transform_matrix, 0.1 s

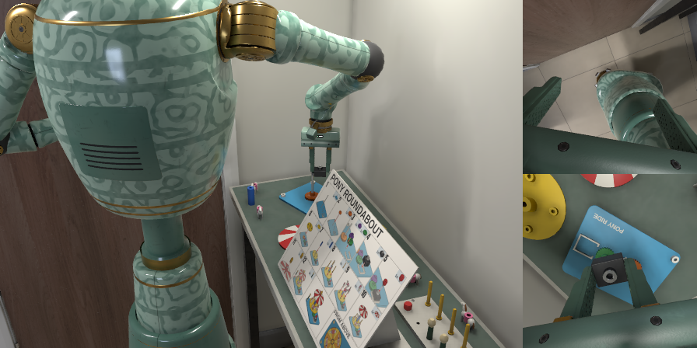R 408 -337 148, -9 -1 -100, -4 100 -1, 35. L 236 198 177, 21 -3 -98, -12 -99 0, 110. Base. Camera -1016 -500 866, 86 21 -46, 22 -98 -4
right matrix: -0.995 -0.043 -0.087 0.408 -0.043 0.999 -0.009 -0.337 0.087 -0.005 -0.996 0.148; gripper: 0.035
left matrix: 0.971 -0.115 0.210 0.236 -0.112 -0.993 -0.026 0.198 0.212 0.001 -0.977 0.177; gripper: 0.110
base: 0.000 0.000 0.000

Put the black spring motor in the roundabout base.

right matrix: -0.980 0.180 -0.087 0.406 0.180 0.984 0.011 -0.353 0.088 -0.004 -0.996 0.130; gripper: 0.023
left matrix: 0.971 -0.115 0.210 0.236 -0.112 -0.993 -0.025 0.198 0.212 0.001 -0.977 0.177
